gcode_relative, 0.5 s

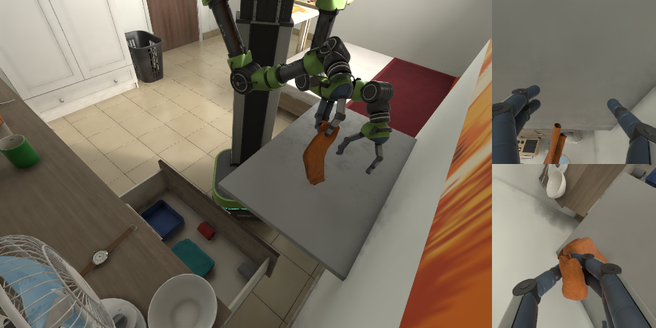R 556 137 1081, 62 -22 -75, -78 -24 -58, 0, tips 0 -13 145, 12 2 147, -12 4 146. L 485 317 901, 33 -38 -87, 77 64 1, 100, tips 0 59 145, 12 -58 147, -12 -58 147. Base. Camera 1072 -115 1487, -68 6 -73, 1 100 7

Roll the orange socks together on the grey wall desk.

T1 G91 G1 X0.0 Y0.0 Z0.0 A0.0 B0.0 C0.0 S0.6
